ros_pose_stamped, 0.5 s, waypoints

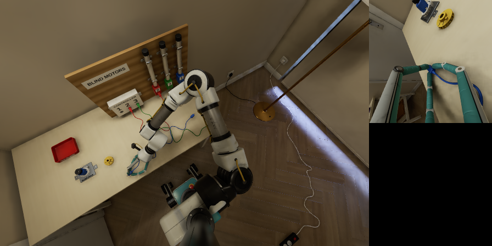R 381 206 14, -8 82 -57, 6 -57 -82, 14, tips 0 -11 200, 11 5 200, -15 6 199. Camera 173 -35 915, 30 -20 -93, -56 -83 0
pose: {position: {x: 0.3810, y: 0.2065, z: 0.0141}, orientation: {x: -0.885, y: -0.044, z: 0.023, w: 0.462}}
gripper: {position: 0.0136}
thumb: {thumb_x: 0.0000, thumb_y: -0.0113, thumb_z: 0.1996}
index: {index_x: 0.0110, index_y: 0.0053, index_z: 0.1998}
middle: {middle_x: -0.0149, middle_y: 0.0059, middle_z: 0.1989}

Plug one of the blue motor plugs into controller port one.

pose: {position: {x: 0.3808, y: 0.2056, z: 0.0141}, orientation: {x: -0.885, y: -0.044, z: 0.023, w: 0.462}}
gripper: {position: 0.0000}
thumb: {thumb_x: 0.0000, thumb_y: 0.0014, thumb_z: 0.1951}
index: {index_x: -0.0054, index_y: -0.0021, index_z: 0.1930}
middle: {middle_x: 0.0009, middle_y: -0.0003, middle_z: 0.1938}
